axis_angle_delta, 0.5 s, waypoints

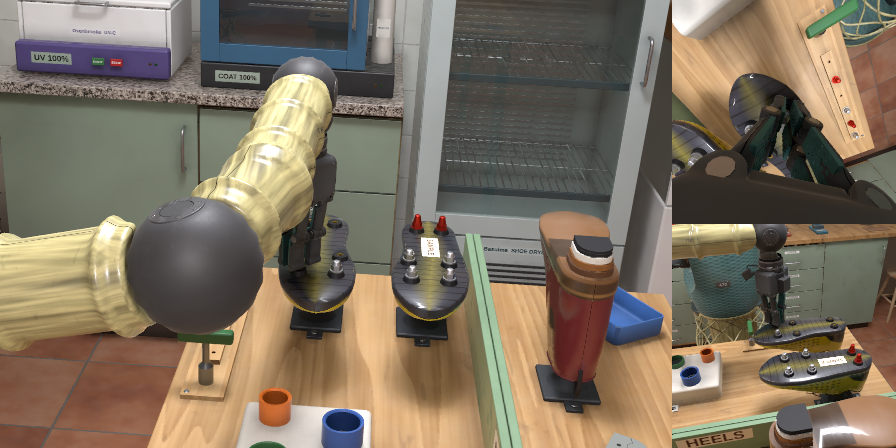R 623 154 181, 1 1 -100, -69 72 0, 8. Camera 685 -1071 763, -1 92 -40, 100 3 5

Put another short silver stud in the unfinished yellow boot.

position: 0.0 0.0 -0.2; gripper: 0.6
